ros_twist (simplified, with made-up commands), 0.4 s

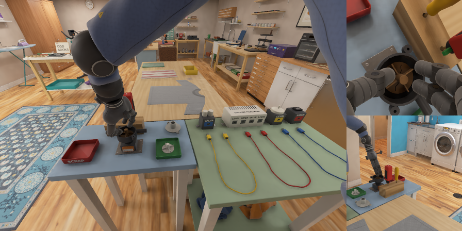R 623 188 129, 43 13 -89, 80 -52 31, 26, tips 0 -25 176, 15 24 178, -15 23 178. Base. Camera 145 -6 500, 83 -4 -56, -5 -100 0

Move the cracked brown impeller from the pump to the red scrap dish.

twist: {linear: {x: 0.000, y: -0.001, z: -0.033}, angular: {x: 0.00, y: 0.00, z: 0.00}}
gripper: {position: 0.012}
thumb: {thumb_x: 0.000, thumb_y: 0.034, thumb_z: -0.009}
index: {index_x: 0.000, index_y: -0.029, index_z: -0.005}
middle: {middle_x: 0.000, middle_y: -0.031, middle_z: -0.006}
cmd_vel: {linear: {x: 0.000, y: 0.000}, angular: {z: 0.000}}
